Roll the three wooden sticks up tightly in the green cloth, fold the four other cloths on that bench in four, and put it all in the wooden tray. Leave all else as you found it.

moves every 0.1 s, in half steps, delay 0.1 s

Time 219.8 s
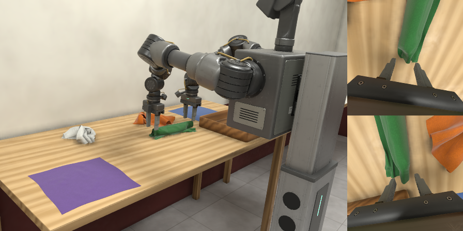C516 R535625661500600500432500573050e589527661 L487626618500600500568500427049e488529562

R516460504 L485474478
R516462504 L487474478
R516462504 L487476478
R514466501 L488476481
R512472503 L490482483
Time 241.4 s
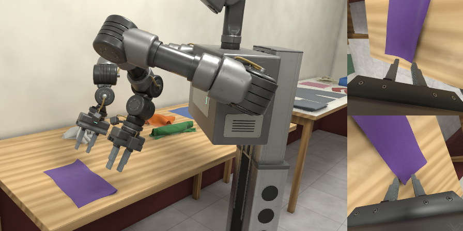C516 R427621525468591475413461469033e444524594 L464619486467590473571543556033e467515466

R496488485498530483500 L499478471511508482500
R496488485500530484504 L499478471511508482500
R495490486500528484500 L499478471510508484500
R497490487500526484500e500492475 L498480473510508486500
R498492489499522487500e500492482 L499484479509506488500
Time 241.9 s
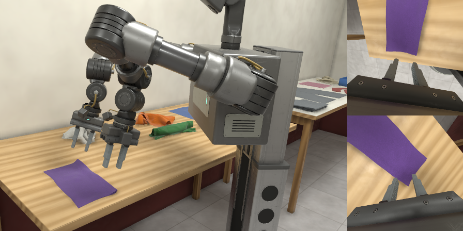C516 R426618521476595482403475494037e444522588 L463613479480596483580526553036e468510443

R498494491498518489500e501494488 L500488484506504491503
R499496496499512494500 L500492490504502493500
R499498498499506496500 L499494494
hold
hold
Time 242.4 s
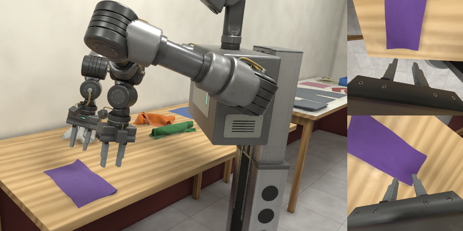C516 R426617519482597484402483507037e444521585 L463610475487598489584517552039e471508432

R500500500500502500500
hold
R500498500500500500500
hold
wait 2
R501502496500504498500 L499498494500502498500
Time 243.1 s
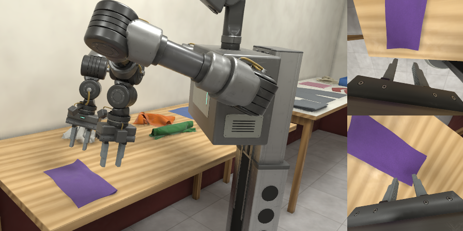C516 R426617519482597484402483508037e444521585 L463610475487598488584517552039e471508432

R502504492502508499500 L499498487500504498500
R506508483503514495500 L496494474503508497500
R508512477504520493500 L493490463503512497500
R510514469505528489500 L491486453503514495500
R510514466505532489503 L490486448503516495500e527486439
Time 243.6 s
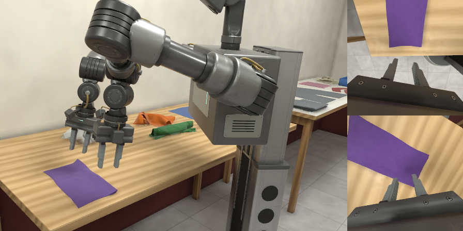C516 R427619516485598488403487519037e444522580 L462609469489599491588514546039e473508426

R510516466505534489500 L490486446504518493500e531488433
R510518466505534489500 L489486444504518493500
R509516465505534487500 L489484444504516493500
R510516466507532487500 L489484444503516495500
R510518466507532489500 L490486446503518495500
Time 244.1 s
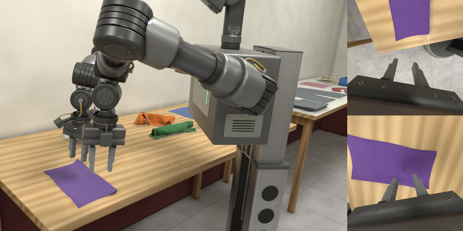C516 R429623506494600497413497549040e444528563 L459605453494600496595507532039e482506406

R510522466504532491500 L490486446504518493500
R510530467502532492500 L490486448504516493500
R509538471501528494500 L491486454503514495500
R508538477500522498500 L493490461501512496500
R504532484500516500500 L495492470501510496500
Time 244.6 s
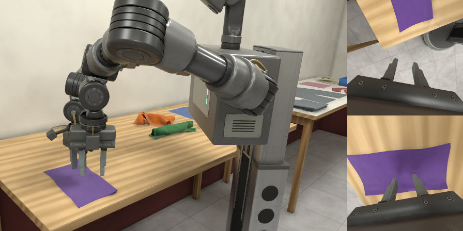C516 R432631498500600500428500569040e446536552 L457601441499600500598501518039e490506396

R502522490500510500500 L496494481e511492490
R501514494500506500500 L497496489500504498500
R500508498
R500506500 L500498498
R500506500
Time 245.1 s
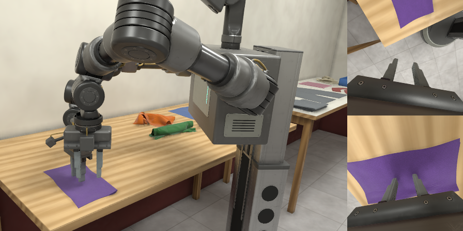C516 R432635497500600500432500573040e447539550 L456601438501600500599499515039e491505395

R500508500
R502512500 L500500500
R502512500
R500510500
R500508500
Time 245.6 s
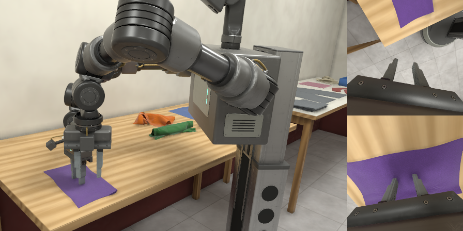C516 R432637497500600500432500573040e447541550 L456601438501600500599499515039e491505395

R500506500
hold
hold
R500506500500500500493
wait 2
R500506500500500500504
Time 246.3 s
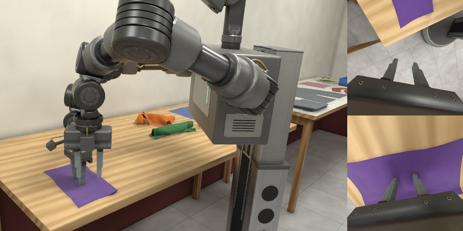C516 R432638497500600500432500573040e447542550 L456601438500600500599500515039e491505395

hold
hold
R500506500500500500494
hold
R500506500500500500494
hold
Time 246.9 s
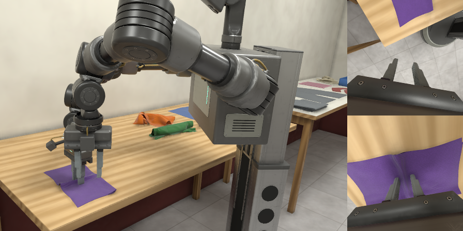C516 R432638497500600500432500573029e447542550 L456601438500600500599500515039e491505395

R500506500500500500493
hold
R500506500500500500494
hold
R500506502500500500493
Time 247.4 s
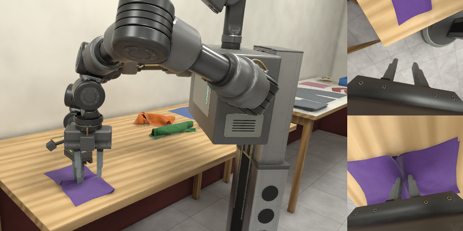C516 R432638497500600500432500573017e447542550 L456601438500600500599500515039e491505395

hold
R500506502500500500496
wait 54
R500504500
R500500500
hold
R500498500500500500495
hold
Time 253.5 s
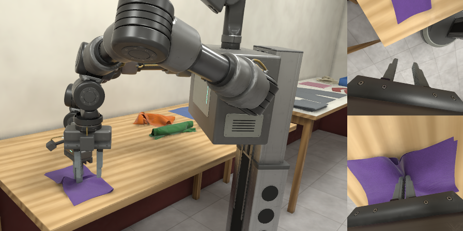C516 R432637497500600500432500573005e447541550 L456601438501600500599499515039e491505395

hold
hold
hold
R500498500
hold
hold
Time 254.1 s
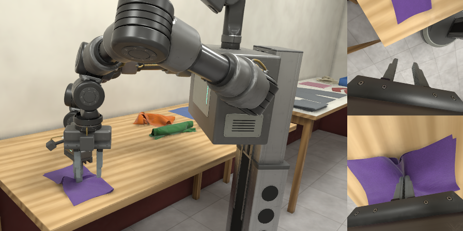C516 R432637497500600500432500573002e447541550 L456601438501600500599499515039e491505395

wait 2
R500496500
R500492500
R500484500
R501476502
R501466502
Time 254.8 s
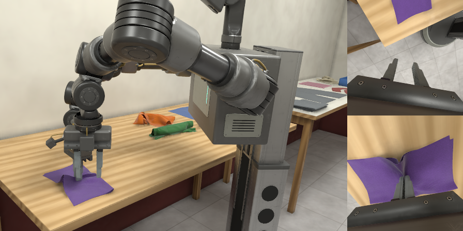C516 R432635497499600500432500573002e447540550 L456601438501600500599499515039e491505395

R500462502
R500460500
R500462500
R500464500
R500468500
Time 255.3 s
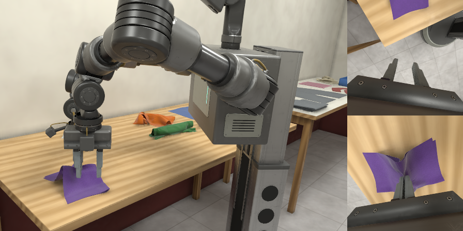C516 R432625497499600500432500573002e446534552 L456601438501600500599499515039e491505395

R500472500
R500478500
R502484500
R502490500
hold
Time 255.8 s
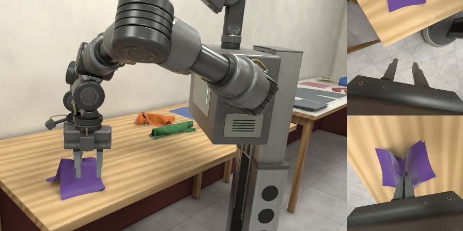C516 R432620497499600500432500573002e447530553 L456601438501600500599499515039e491505395

hold
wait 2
R500494500
R500488500
R500478500e505472495
R500468500e509456496
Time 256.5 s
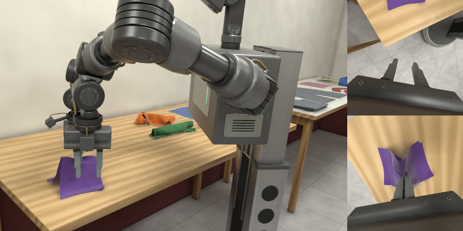C516 R432618497500600500432500573002e447528553 L456601438501600500599499515039e491505395

R500458500e509456496
R502452500
R501450502
R501452506500502498500
R504458515500508498500e507462514
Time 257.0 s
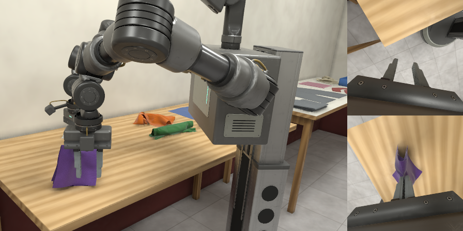C516 R432607497500600500432500573002e448519553 L456601438501600500599499515039e491505395

R508464525500514500500e506458526
R512474534500516500500e502466535
R514480536500516500500
R511486531500514500500
R506488524500512500500
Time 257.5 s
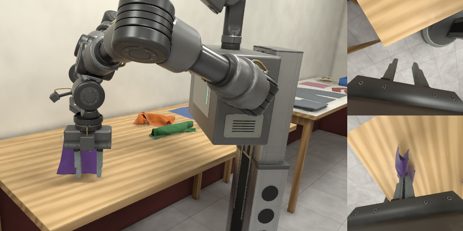C516 R435599505500600500442500581002e449510562 L456601438501600500599499515039e491505395

R504492515500510500500
R504494509
hold
hold
hold
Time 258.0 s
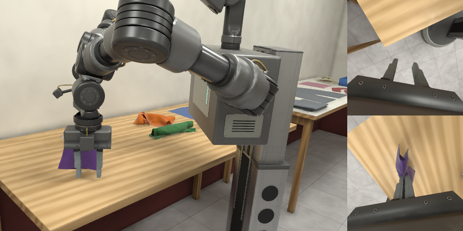C516 R436598507499600500445500584002e449509564 L456601438501600500599499515039e491505395

hold
hold
hold
hold
hold
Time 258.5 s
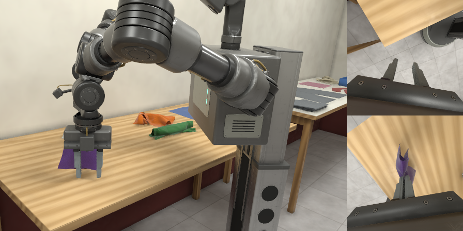C516 R436598507500600500445500584002e449509564 L456601438501600500599499515039e491505395

hold
hold
hold
hold
B500500499
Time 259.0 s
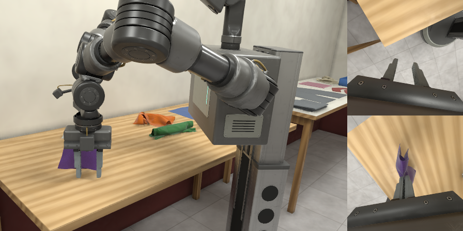C516 R436598507500600500445500584002e449509564 L456601438501600500599499515039e491505395

B500500493
B500500482
B500500468
R499500506500502500500 L499500506 B500500456
B500500445
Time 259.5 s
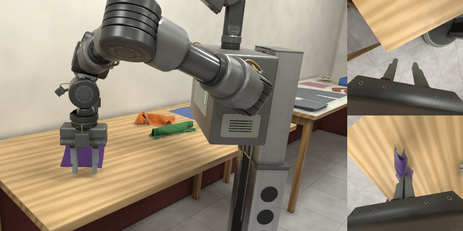C516 R435598515499600500451500587002e451509570 L451601445500600500600500508039e485505399

B500500437
R501500502 L500498502 B500500430
B500500427
B500500424
B500500425
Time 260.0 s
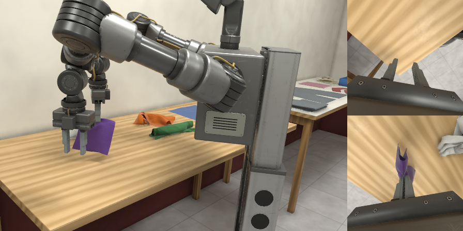C516 R439598552500600500478500598002e471509602 L435601481501600500598499480039e453505428

B500500427
B500500433
B500500441
B500500450
B500500461
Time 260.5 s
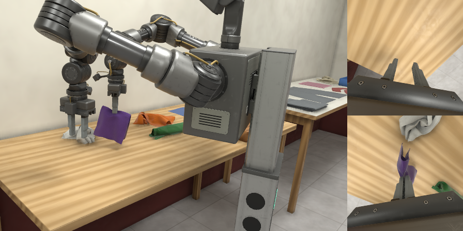C516 R451598582499600500502500600002e494509622 L429601513501600500590499457039e434505457

L501500496 B500500474
R499498496 B500500486
R497498495 L499500494
L499500496
hold
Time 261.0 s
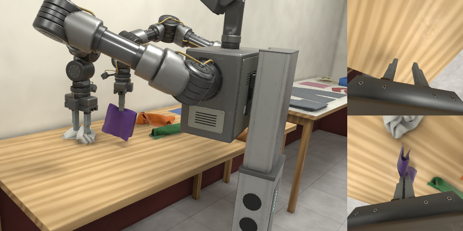C516 R454598587500600500507500600002e499509625 L429601519500600500588499453039e431505464

hold
hold
hold
hold
hold
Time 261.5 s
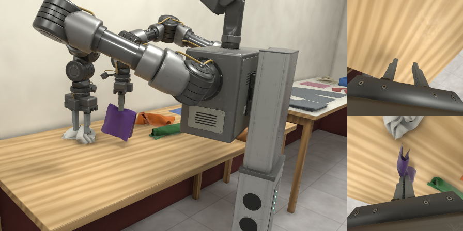C516 R454598587500600500507500600002e499509625 L429601519500600500588499453039e431505464

hold
hold
hold
hold
hold
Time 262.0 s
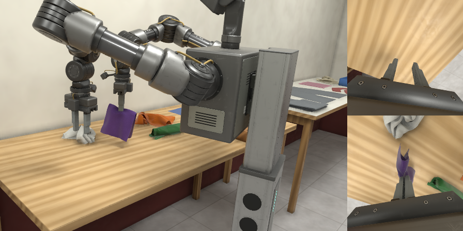C516 R454598587500600500507500600002e499509625 L429601519501600500588499453039e431505463

hold
hold
hold
hold
hold
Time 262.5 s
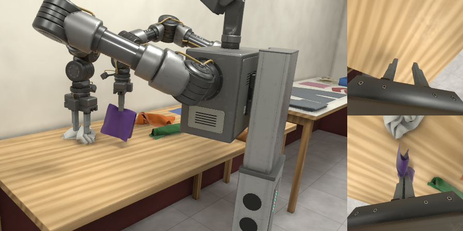C516 R454598587500600500507500600002e499509625 L429601519501600500588499453039e431505463

hold
hold
hold
hold
hold
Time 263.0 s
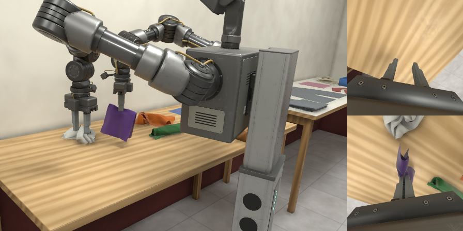C516 R454598587500600500507500600002e499509625 L429601519501600500588499453039e431505463

hold
hold
hold
hold
hold
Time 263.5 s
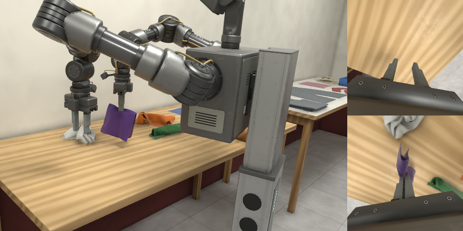C516 R454598587500600500507500600002e499509625 L429601519501600500588499453039e431505463

hold
R508500502502502499500
R517500506502504499500
R532500514505508497500e511484507
R545500519507514496500e515472506
R560500525510518492500
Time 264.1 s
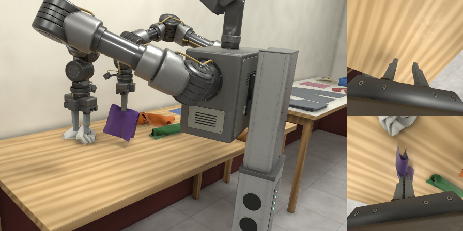C516 R459598589502600504513496599002e501506626 L429601519501600500588499453039e431505463

R567500529513520491500e517474508
R571500530513520491500e517470504
R569500529515520491500e517474506
R570500527513520491500e514486512
R571502530513520491500e513490514
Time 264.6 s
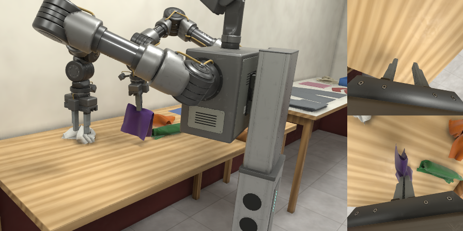C516 R475598595509599513527485595002e504501628 L429601519501600500588499453039e431505463

R571500532513520491500e515478506
R571500530513520491500e516474500
R571500530513520491500
R571502528513520491500
R571502528515520491500
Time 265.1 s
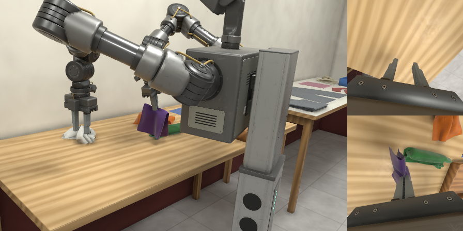C516 R493599603519596521542473587002e508497630 L429601519501600500588499453039e431505463

R570502525514518493500
R570502523514518495500
R571502519514516495500
R573502520514516495500
R571504519514516495500e502498500
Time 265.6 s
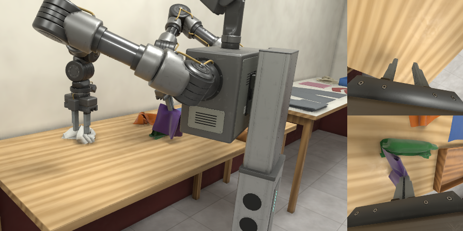C516 R511599609527592529553461575002e510497633 L429601519501600500588499453039e431505463

R568504519514516495500
R562504515514514495500
R551502510509510496500e498496493
R539502508507508496500e498442434
R528502505505506497500e497404376
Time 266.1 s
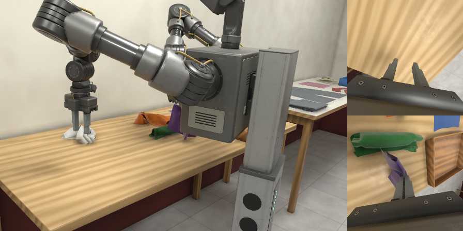C516 R527601614535587534560451564002e510493629 L429601519501600500588499453039e431505463

R516500504504504499500e498404349
R506498499502504500500e500446399
R499502498e498486467
R493512496e491512504
R489518495e485524513
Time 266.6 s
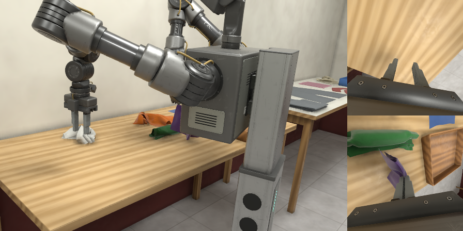C516 R529601613536586536561450561002e510481609 L429601519500600500588500453039e431505463

R485522486e478534515
R484524482e475540519
R482526479e475546519
R481526483e475548519
R483526484e476550521
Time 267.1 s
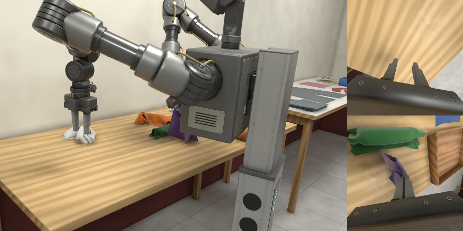C516 R525607610536586535561450561002e504490613 L429601519500600500588499453039e431505463

R483526484e477550517
R482526481e478552513
R480526481502500500500e477552511
R482526481e479556511
R483526484e482554508
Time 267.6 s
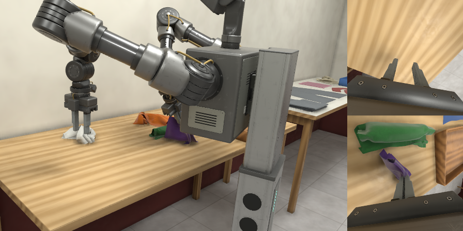C516 R520614605536586536561449561002e498502617 L429601519500600500588500453039e431505464

R483526484e483546502
R481526483
R482526481
R482526481
R482526481502500500500
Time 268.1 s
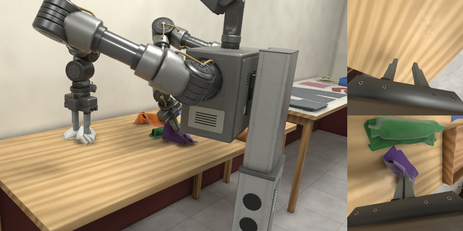C516 R516620601536586536561449561002e494513616 L429601519500600500588499453039e431505464

R482526481502500499500
R482524481
R482524481
R480524481
R480524481
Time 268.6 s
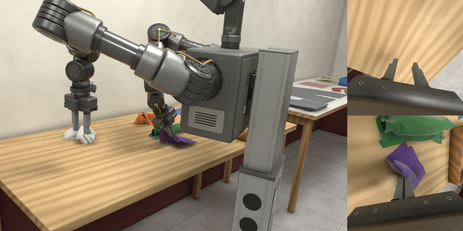C516 R511627596537585537561448560002e490520611 L429601519500600500588499453039e431505464

R480522481500500498500e490538489
R480522481e490540489
R482522481e491534485
R482518481
R486514482
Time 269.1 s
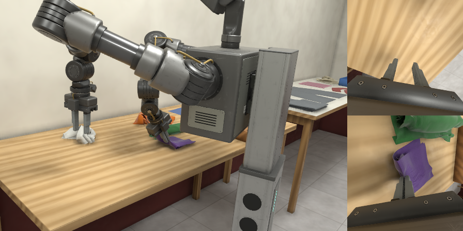C516 R505633591538585537560447560002e487529606 L429601519500600500588499453039e431505464

R487510486
R490508491
R493504494
hold
hold
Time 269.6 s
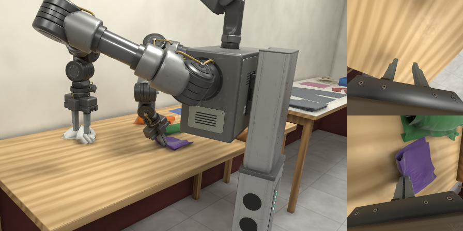C516 R503634588538585537560447560002e486530603 L429601519501600500588499453039e431505464

hold
R500500498
R501500496
R500500492
R501500488
R501502486
R501502486
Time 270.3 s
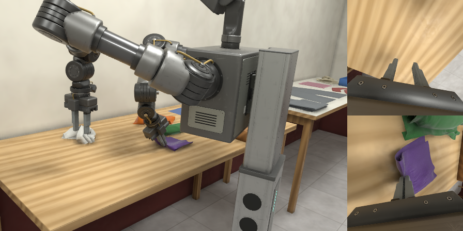C516 R503634587537585537560447560002e486531602 L429601519501600500588499453039e431505464

R501500488
R500500490
R502500492
R501500494502500500516
R500498498
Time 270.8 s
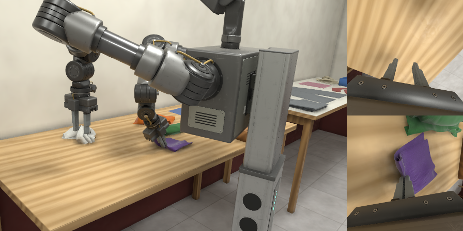C516 R503635584537585537560447560002e486531600 L429601519501600500588499453039e431505464

R500496500500500500500
R500494500
R500494500
R499486498
R497480497
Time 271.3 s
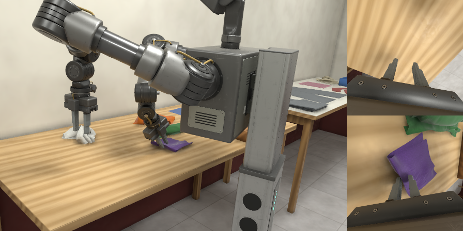C516 R503634583537585537560447560018e486531599 L429601519501600500588499453039e431505463

R493478494 L497500505
R491478494500500500508 L495500513501500502500
R486468488 L488500524503500505500
R480454489500502502513 L483498535502500507500
R466446496498506510500 L476498546502500509500
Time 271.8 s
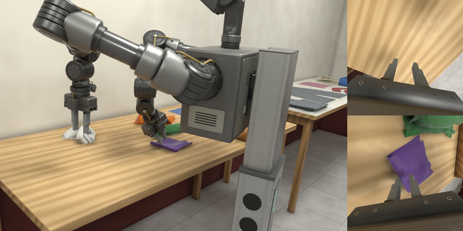C516 R502628582537585537560447560027e486526599 L428601521499600501588501453039e431505465

R454448509494512517500 L475500552504502509500
R449456523492516525500 L472500557506502510500
R447464532491520529500 L472500557506500510500
R446470536490522531500e532458570 L472498555503500511500
R446472536489522530504 L473498553503500511500
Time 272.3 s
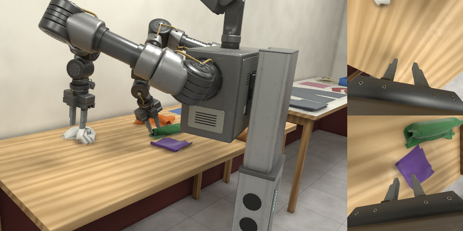C516 R491616585527592530574461555031e491514608 L421601534492600504588509452039e431506475

R448472537489520530500 L474498555506502510500
R448470537490520531505 L472500555506502510500e506502543
R446472534490520531500 L473500553505500512500e508500543
R446472534490522531500 L477500554505500512500
R446472536490522531500 L480502557506500510500
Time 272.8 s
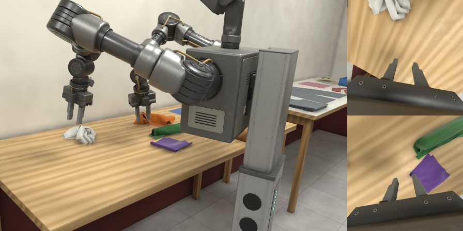C516 R477609594506598518590487542036e500506625 L414601548483598508586519452039e432507487

R444474536490522531500 L481504559504498509500
R442482535493524527500 L482506557504498509500
R441488533496528526500e514502520 L484506558505498512500
R437496530499532522500e502504507 L482506557505498512500
R435500529501532521500 L484506558505498512500
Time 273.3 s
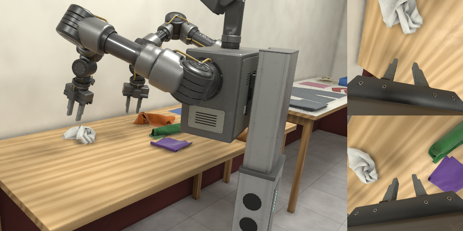C516 R462603603484598512597513522036e507505635 L409602562475596511584528454039e434510499

R435502529501532521500 L484506558506500510500
R437502530499532520500 L484506558506500510500
R441502529500530518500 L485506554506498510500
R446502526500528516500 L486504548506498510500
R456502520501524515500 L488504540504498507500
